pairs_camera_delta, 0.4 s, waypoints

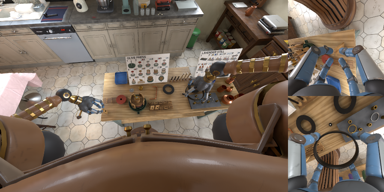R 418 -34 812, 0 42 91, 37 84 -39, 140, tips 0 -79 180, 79 0 179, 0 81 179, -80 0 179. L -378 112 851, 47 42 78, -68 73 3, 34, tips 0 27 179, 26 0 179, 0 -27 179, -27 0 179. Base. Camera 1743, 0 -42 -91

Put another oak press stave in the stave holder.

R: position x=+0 y=+0 z=-1 grip=-15 thumb thumb_x=+0 thumb_y=+19 thumb_z=-1 index index_x=-34 index_y=+5 index_z=-5 middle middle_x=-1 middle_y=-36 middle_z=-4 ring ring_x=+37 ring_y=+4 ring_z=-5 | L: position x=+15 y=-2 z=-8 rotation rx=+2.7 ry=-22.1 rz=+10.3 grip=+1 thumb thumb_x=+0 thumb_y=+0 thumb_z=+0 index index_x=+1 index_y=+0 index_z=+1 middle middle_x=+0 middle_y=+0 middle_z=+0 ring ring_x=-1 ring_y=+0 ring_z=+0 | base forward=+0 left=+0 turn_left=+0.0
